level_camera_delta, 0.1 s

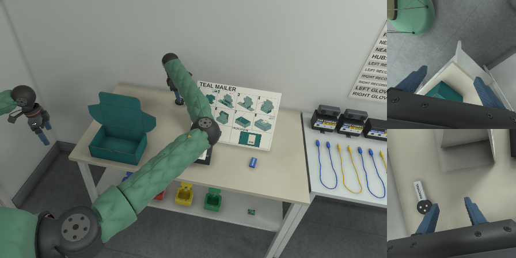R -30 952 1259, 23 97 -4, -12 -1 -99, 54. L -607 931 912, 17 99 -4, -30 9 95, 100. Base. Camera 1891, 3 69 72, 100 -5 0

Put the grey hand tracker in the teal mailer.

R520534557501498497500 L500500500 B500500500
